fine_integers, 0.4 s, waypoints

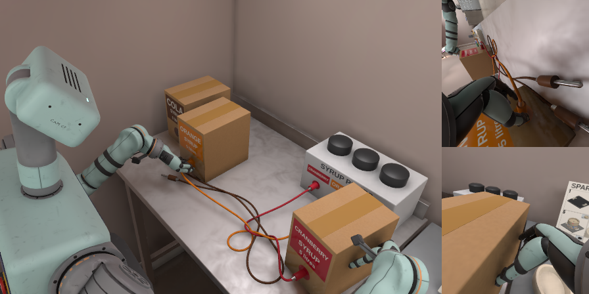R 604 -354 130, 3 57 -82, 100 -5 0, 55, tips 10 -5 105, 8 89 103, 6 37 62. L 490 244 54, 80 14 -58, -8 99 13, 20, tips 13 -17 105, 13 -62 105, 5 -37 62. Base. Camera 29 -586 828, 47 65 -60, 81 -58 0
60436,-35357,12992,-19217,-18307,-6108,5540,992,-504,10460,816,8900,10305,563,3692,6223,49021,24367,5429,-204,21912,1876,1962,1304,-1712,10454,1272,-6190,10489,549,-3676,6227,0,0,0

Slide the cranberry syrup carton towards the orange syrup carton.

60344,-29257,12945,-18878,-18510,-6073,2186,1177,2094,10657,1293,6084,10741,563,3692,5923,49167,24760,5249,-232,21927,1828,1939,1298,-1746,10449,1271,-6250,10491,549,-3681,6243,17,-37,8
